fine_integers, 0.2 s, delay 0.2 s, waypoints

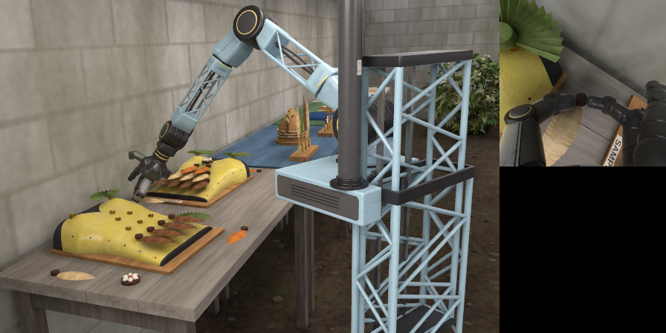R 828 352 869, 41 43 -80, 85 -50 17, 16, tips 0 -23 158, 30 113 166, 0 16 161, -30 108 170. Base. Camera -791 1042 1399, 77 -58 -25, -61 -79 -4
82816,35240,86854,-24222,-14832,-9111,1609,0,-2344,15797,3034,11318,16611,0,1594,16060,-3034,10779,17046,0,0,0

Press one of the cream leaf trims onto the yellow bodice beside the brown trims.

78565,35968,89852,-24314,-14703,-9156,146,0,-1594,15347,3034,10523,17109,0,295,15259,-3034,10933,16937,-8,0,4
